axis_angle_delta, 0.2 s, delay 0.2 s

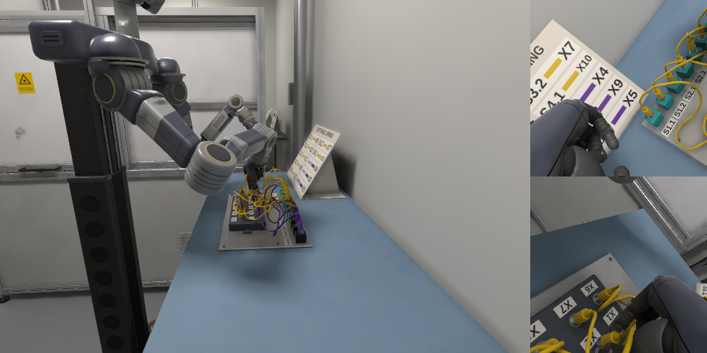R 385 49 84, 6 5 -100, -31 95 2, 2, tips 14 35 125, 16 58 126, 6 45 63, -10 43 56, -22 42 51. L 422 289 175, 0 0 -100, -91 42 0, 10, tips 17 -29 107, 17 -65 108, 6 -43 74, -10 -40 66, -21 -39 60. Base. Camera 384 -953 405, 5 96 -26, 100 -5 -1

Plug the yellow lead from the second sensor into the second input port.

right position: 1.4 0.2 -0.1; rotation: 0.14 -0.94 -0.32 0.1; gripper: 0.0; thumb: 0.2 1.4 -0.4; index: 0.2 -1.5 -0.5; middle: 0.0 0.0 0.0; ring: 0.0 0.0 0.0; little: 0.0 0.0 0.0
left position: 0.0 0.0 0.0; gripper: 1.0; thumb: 0.0 0.0 0.0; index: 0.0 0.0 0.0; middle: 0.0 0.0 0.0; ring: 0.0 0.0 0.0; little: 0.0 0.0 0.0
